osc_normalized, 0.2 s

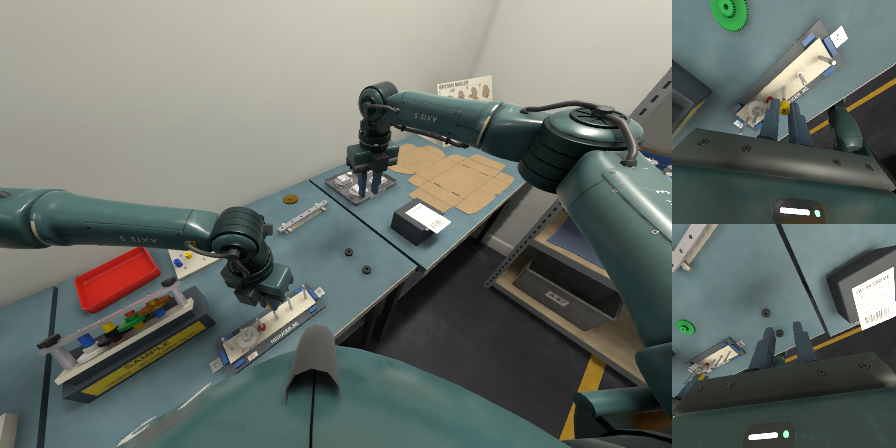R 579 -124 200, -1 0 -100, 30 -96 0, 26. L 339 116 102, 0 0 -100, -34 -94 0, 14. Base. Camera 111 -6 543, 71 -5 -70, -7 -100 0

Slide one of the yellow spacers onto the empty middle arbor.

[0.010, -0.011, 0.002, 0.004, -0.007, -0.015, 0.53, -0.005, -0.002, -0.015, 0.000, 0.000, 0.000, 1.00, 0.000, 0.000, 0.000]
